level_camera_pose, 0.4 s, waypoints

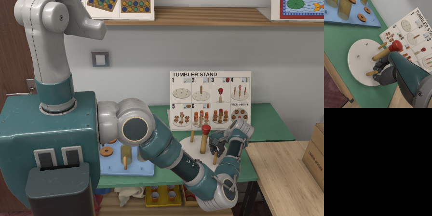R 266 884 966, 7 100 3, -50 1 87, 8, tips 15 33 124, 24 57 126, 6 55 125, -10 43 56, -22 41 51. Base. Camera 1867, 2 56 83, 100 -4 0
R567721491507600503450501587008t500500500i500500500m500500500r500500500l500500500 B500500500

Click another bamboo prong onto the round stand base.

R554713482505600504429501570024t500492500i500511499m500513500r500499504l501497503
